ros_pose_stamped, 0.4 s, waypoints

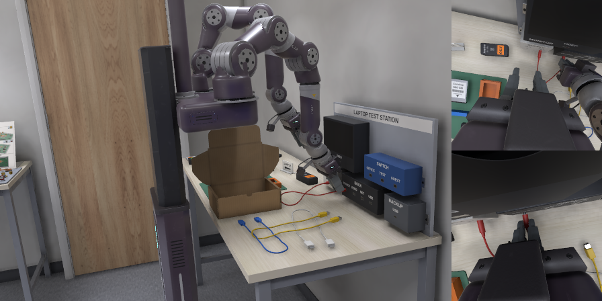R 451 -57 56, 45 0 -89, -1 -100 0, 10. L 390 95 200, 45 0 -89, -1 -100 0, 32. Base. Camera -247 -1296 540, 22 95 -22, 97 -25 -7
right_pose: {position: {x: 0.4509, y: -0.0566, z: 0.0563}, orientation: {x: 0.972, y: -0.004, z: 0.233, w: 0.001}}
right_gripper: {position: 0.0104}
left_pose: {position: {x: 0.3902, y: 0.0946, z: 0.2002}, orientation: {x: 0.972, y: -0.004, z: 0.233, w: 0.000}}
left_gripper: {position: 0.0315}
base: {forward: 0.0000, left: 0.0000, turn_left: 0.000}

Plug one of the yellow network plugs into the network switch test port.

right_pose: {position: {x: 0.4559, y: -0.0559, z: 0.0576}, orientation: {x: 0.971, y: -0.006, z: 0.240, w: 0.003}}
right_gripper: {position: 0.0000}
left_pose: {position: {x: 0.3916, y: 0.0942, z: 0.1998}, orientation: {x: 0.972, y: -0.004, z: 0.233, w: 0.000}}
base: {forward: 0.0000, left: 0.0001, turn_left: 0.000}
